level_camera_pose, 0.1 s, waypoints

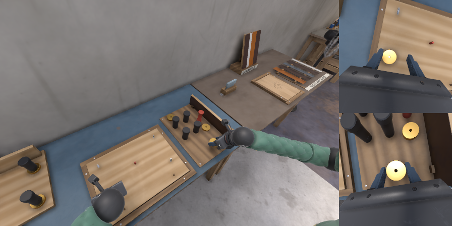R 271 739 474, -31 85 42, 80 0 60, 52. L -221 702 206, -30 85 43, 82 0 57, 65. Base. Camera 795, 2 74 68, 100 -3 0
R568685368469585542580500560052 L445676301470585543582500557065 B500500500

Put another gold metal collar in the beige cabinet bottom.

R552680359470585543582500557042 L451663308467585540577500564065 B500501500
